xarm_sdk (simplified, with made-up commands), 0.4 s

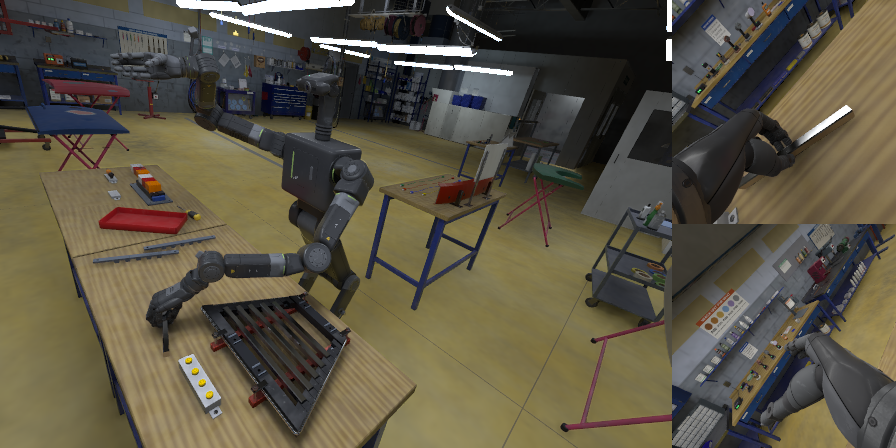R 554 -244 1530, 87 47 -11, 47 -88 -1, 96, tips 15 -12 123, 21 106 124, 4 106 125, -13 107 122, -28 104 102. L 637 117 872, 11 -4 -99, -93 34 -11, 12, tips 15 -35 125, 22 -63 126, 3 -62 126, -10 -40 66, -22 -39 60. Base. Camera 852 894 1587, -68 -60 -43, -70 69 15
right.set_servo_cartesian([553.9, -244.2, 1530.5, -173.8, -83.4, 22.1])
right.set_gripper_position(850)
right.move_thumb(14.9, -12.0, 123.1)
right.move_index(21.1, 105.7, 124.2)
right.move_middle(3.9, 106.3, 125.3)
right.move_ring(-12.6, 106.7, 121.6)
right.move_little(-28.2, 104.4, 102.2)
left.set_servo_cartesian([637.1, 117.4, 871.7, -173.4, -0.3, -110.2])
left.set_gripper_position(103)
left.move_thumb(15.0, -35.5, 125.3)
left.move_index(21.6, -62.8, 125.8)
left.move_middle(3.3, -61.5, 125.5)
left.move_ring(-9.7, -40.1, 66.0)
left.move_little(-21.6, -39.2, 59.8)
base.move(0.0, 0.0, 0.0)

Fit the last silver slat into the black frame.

right.set_servo_cartesian([554.1, -244.1, 1530.4, -174.3, -83.5, 22.6])
left.set_servo_cartesian([637.5, 117.5, 875.9, -173.4, -0.3, -110.2])
left.set_gripper_position(0)
left.move_thumb(13.9, -46.1, 122.3)
left.move_index(21.1, -60.9, 125.5)
left.move_middle(3.7, -57.5, 124.2)
left.move_ring(-9.8, -40.1, 66.1)
left.move_little(-21.4, -39.2, 60.0)
